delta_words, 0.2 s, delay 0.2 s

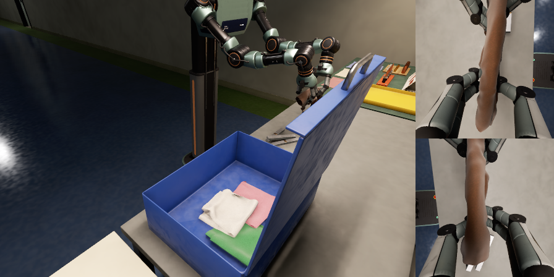R 483 467 1090, 34 92 20, 70 -11 -70, 0, tips 0 -9 143, 12 2 144, -12 2 144. L 556 466 1165, -19 91 -36, -73 11 67, 0, tips 0 12 142, 12 0 145, -12 1 144. Base. Camera 1458, 0 54 84, 100 0 0

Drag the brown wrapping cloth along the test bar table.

R left 1t500519490i500486492m500485493 L up 1 away 1t500482491i500516491m500515492 B500510502
